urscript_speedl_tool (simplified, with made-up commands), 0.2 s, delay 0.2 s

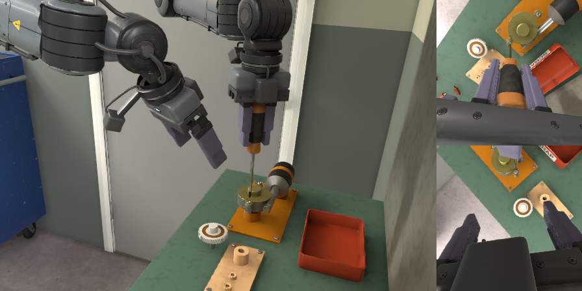R -22 258 589, 41 85 31, 61 0 -79, 94. L 77 254 636, 0 100 0, 97 0 24, 28. Base. Camera 461, 2 40 92, 100 -5 0

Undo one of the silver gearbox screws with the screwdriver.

right: speedl(in_tool([0.000, 0.000, 0.000, 0.00, 0.00, 0.00]), a=5)
right: rq_move(0)
left: speedl(in_tool([-0.001, 0.001, 0.007, -0.01, -0.01, 1.89]), a=5)
left: rq_move(255)
set_base([0.000, 0.000, 0.00])
